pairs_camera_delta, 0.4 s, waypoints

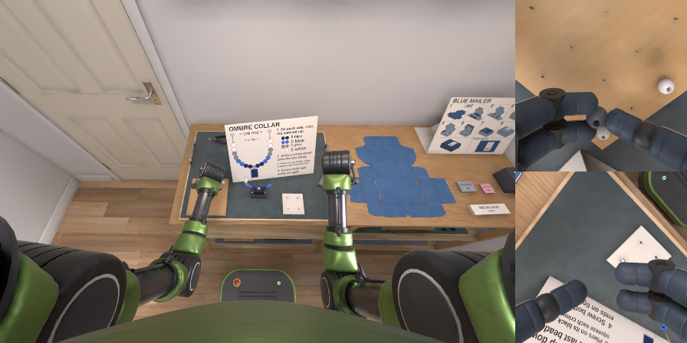R 278 43 831, 0 51 86, -68 64 -37, 20, tips 0 -19 129, 12 18 131, -12 18 131. L -213 71 993, 0 50 87, -66 -65 38, 5, tips 0 12 128, 12 -11 130, -12 -10 130. Base. Camera 1769, 0 -50 -87

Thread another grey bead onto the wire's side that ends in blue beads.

R: position x=+0 y=+0 z=+0 grip=+1 thumb thumb_x=+0 thumb_y=+0 thumb_z=+0 index index_x=+0 index_y=+0 index_z=+0 middle middle_x=+0 middle_y=+0 middle_z=+0 | L: position x=+117 y=-59 z=-107 rotation rx=-0.1 ry=-0.1 rz=+0.1 grip=-5 thumb thumb_x=+0 thumb_y=-3 thumb_z=-1 index index_x=+0 index_y=+4 index_z=-2 middle middle_x=+0 middle_y=+2 middle_z=-1 | base forward=+0 left=+0 turn_left=+0.0
